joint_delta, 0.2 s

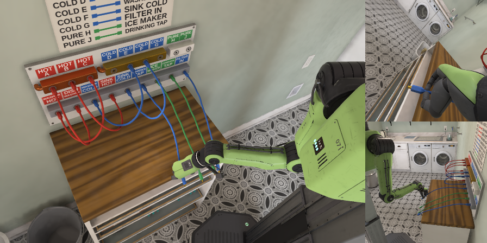R joints -12 -3 99 -53 -34, 401 -149 876, 2 -28 -96, 89 44 -11, 0, tips 18 37 106, 19 53 108, 6 45 63, -10 43 56. Torso joints 920. Base. Camera 492 350 1904, -6 -60 -80, -99 -8 13

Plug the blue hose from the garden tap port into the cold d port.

R509506527459562500t504524483i506477481m500500500r500500500 B500500500
